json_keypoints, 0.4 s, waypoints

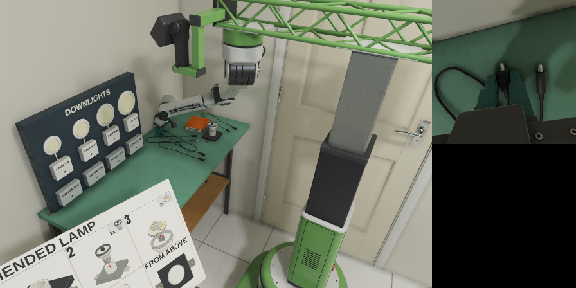R 924 -168 17, 35 1 -93, 4 -100 0, 18. Base. Camera -165 960 961, 44 -71 -55, -84 -54 2
{"arm": {"points": [881.4, -169.7, 128.8, 923.1, -148.9, 16.6, 924.7, -187.1, 16.6]}, "base": [0.0, 0.0, 0.000]}

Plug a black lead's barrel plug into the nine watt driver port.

{"arm": {"points": [881.4, -169.9, 128.9, 923.4, -158.0, 16.6, 924.2, -178.2, 16.6]}, "base": [-0.2, -0.3, 0.000]}
